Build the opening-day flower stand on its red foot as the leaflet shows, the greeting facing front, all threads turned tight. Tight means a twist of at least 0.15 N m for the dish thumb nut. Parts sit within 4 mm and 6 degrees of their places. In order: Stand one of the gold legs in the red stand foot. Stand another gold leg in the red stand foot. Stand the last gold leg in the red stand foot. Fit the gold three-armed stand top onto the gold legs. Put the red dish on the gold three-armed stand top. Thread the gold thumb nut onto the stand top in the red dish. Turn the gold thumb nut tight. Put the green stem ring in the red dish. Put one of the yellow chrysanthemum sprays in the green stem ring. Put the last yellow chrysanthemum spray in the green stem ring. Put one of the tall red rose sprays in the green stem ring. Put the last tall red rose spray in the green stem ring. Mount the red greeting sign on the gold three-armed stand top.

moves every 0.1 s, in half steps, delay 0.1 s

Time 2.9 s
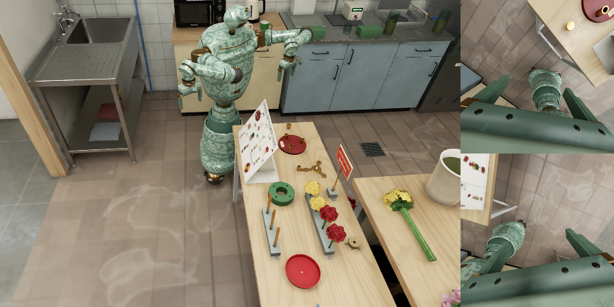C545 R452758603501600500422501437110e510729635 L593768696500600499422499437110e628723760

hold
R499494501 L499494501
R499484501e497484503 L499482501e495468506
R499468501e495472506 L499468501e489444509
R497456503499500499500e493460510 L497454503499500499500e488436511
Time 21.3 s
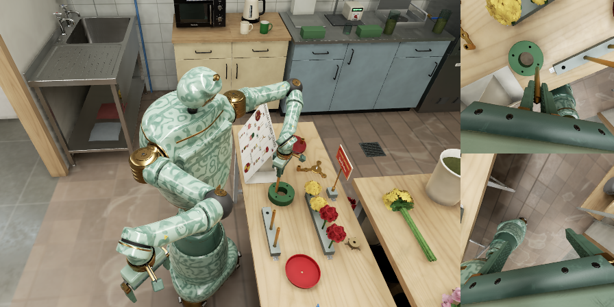C545 R454726342500600501437501422110e499698391 L569782503500600499446499416013e573705576

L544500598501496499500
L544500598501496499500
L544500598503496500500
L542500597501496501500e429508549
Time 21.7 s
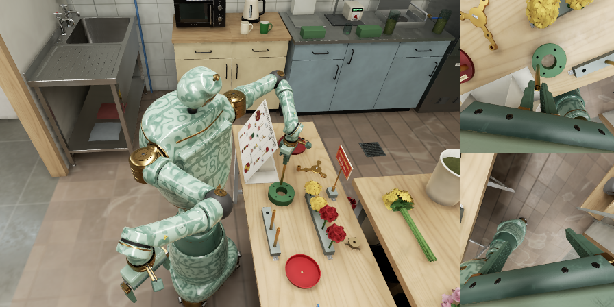C545 R454726342500600501437501422110e499698391 L579781524500600499449499414013e556707592

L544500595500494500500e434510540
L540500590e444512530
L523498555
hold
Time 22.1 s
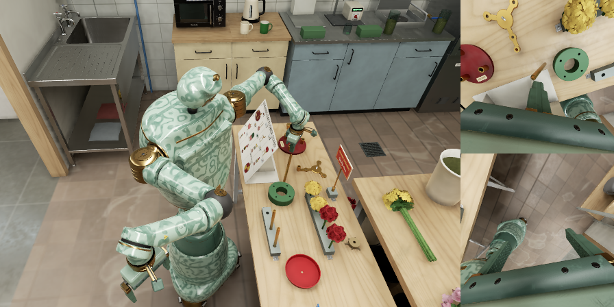C545 R454726342500600501437501422110e499698391 L588781544500600499451499413000e544709599

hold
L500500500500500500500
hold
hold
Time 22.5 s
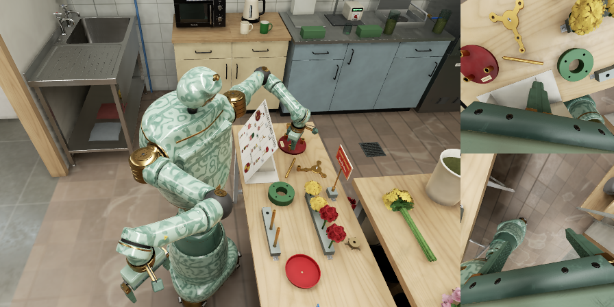C545 R454726342500600501437501422110e499698391 L589781545500600499451499413000e544709599

L511498515500514500500
L524500530500530500532
L529506537499536499500
L527510535499536499500
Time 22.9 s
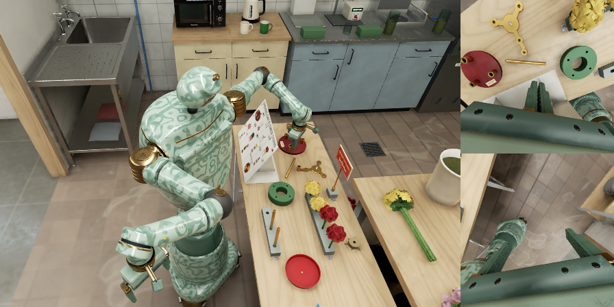C545 R454726342500600501437501422110e499698391 L593782550500600499437499423032e543709600

L526516534500536500500
L523520531500536500500e503510497
L521526527499536499500e503512497
L517530526499536499500e501508499
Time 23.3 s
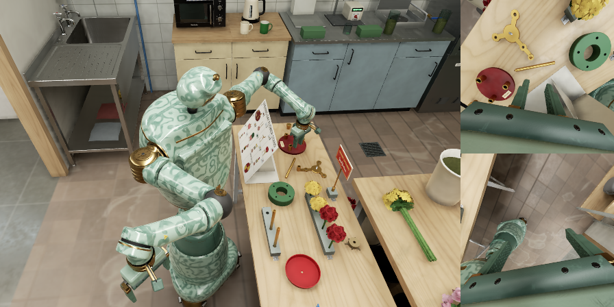C545 R454726342500600501437501422110e499698391 L598785556499600498420499440032e543710600

L514532523499536499500e505504497
L513536522501534499500e511506494
L510540519501534499500e514498494
L507540517499536499500e518490492
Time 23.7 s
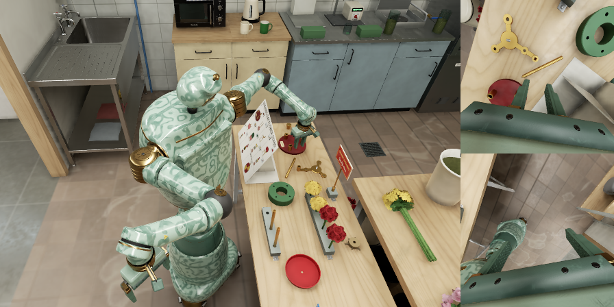C545 R454726342500600501437501422110e499698391 L601793561500600498407499463032e546711598

L504542514499536499500e518486492
L501542511499536499500e523486489
L498542509499536499500e526490486
L495542506497536500500e523494486
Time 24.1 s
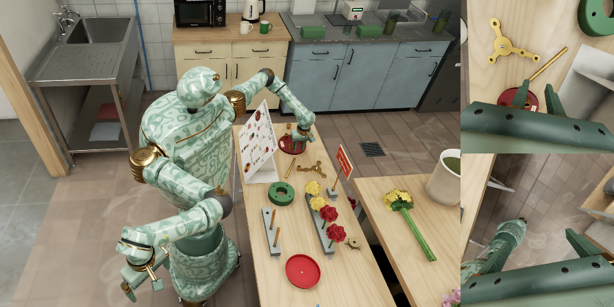C545 R454726342500600501437501422110e499698391 L602803563499600498401499490032e551708596

L492542503493534502500e523494486
L490540502487534502500e526494486
L487536499486536504500e525496484
L487534496487536502500e522502485
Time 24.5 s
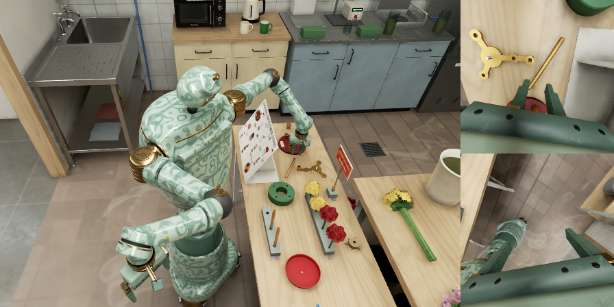C545 R454726342500600501437501422110e499698391 L600813564496599490402498519032e556707592

L490530496486536501500e522506485
L493528496484534499500e520506483
L494524497485522502500
L496518499488508505500
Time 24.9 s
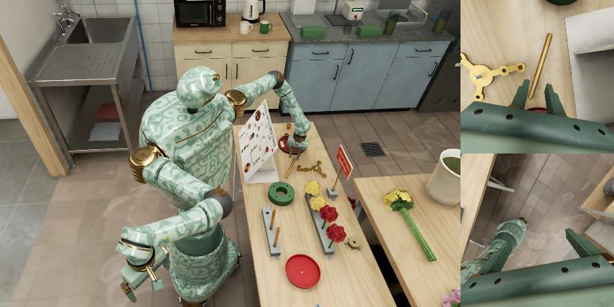C545 R454726342500600501437501422110e499698391 L598819563492598482408500540032e561709588

L497510497488502505500
L498506496489500503500
L500502497493500502500
L500500500
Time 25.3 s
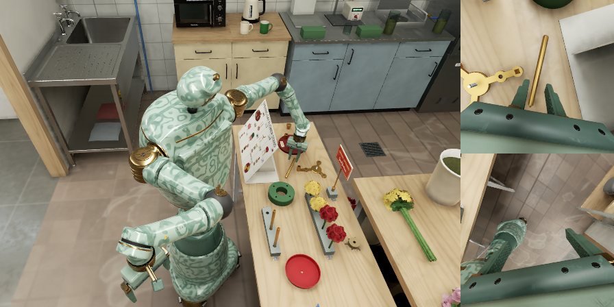C545 R454726342500600501437501422110e499698391 L598822562489596474409500542032e563710586

hold
hold
L498512496
L498526496501500499500
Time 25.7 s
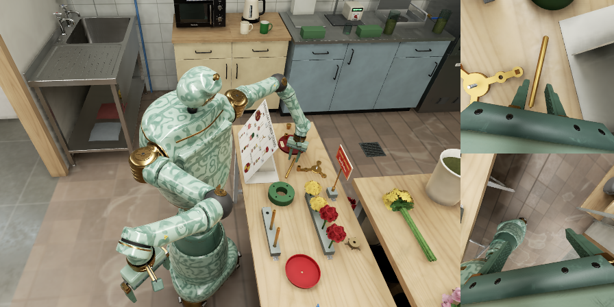C545 R454726342500600501437501422110e499698391 L598822562488596474409500542032e564710585

L500532497
L500530500e511522485
L500530500e505524488
L499528501
